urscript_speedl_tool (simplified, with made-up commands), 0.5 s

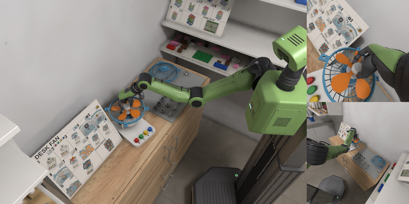R -143 1055 913, 0 100 0, -99 0 14, 13, tips -1 24 124, 30 60 125, 7 44 73, -10 41 65. Base. Camera 2041, 1 74 67, 100 -1 0

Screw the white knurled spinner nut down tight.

speedl(in_tool([-0.003, -0.001, 0.000, 0.00, 0.00, 0.00]), a=5)
rq_move(245)
set_thumb([0.019, 0.000, -0.003])
set_index([-0.017, 0.005, 0.000])
set_middle([0.000, 0.000, 0.000])
set_ring([0.000, 0.000, 0.000])
set_base([0.000, 0.000, 0.002])
